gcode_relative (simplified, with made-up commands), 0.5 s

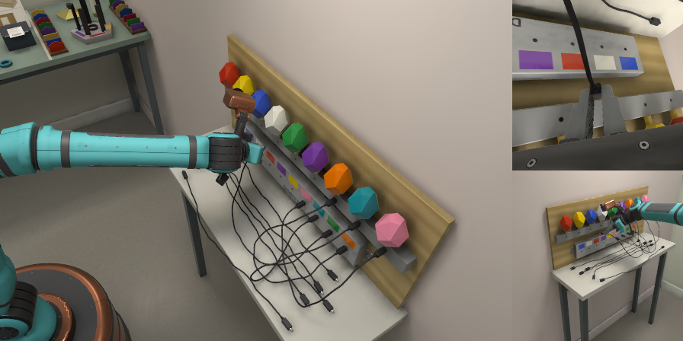R 820 173 1003, 42 66 -62, -84 54 1, 11. Camera 682 -624 1761, 13 68 -72, 98 -18 0

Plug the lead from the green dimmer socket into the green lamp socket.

G91 G1 X29.6 Y-54.8 Z10.3 A0.0 B0.1 C-20.7 S0.2
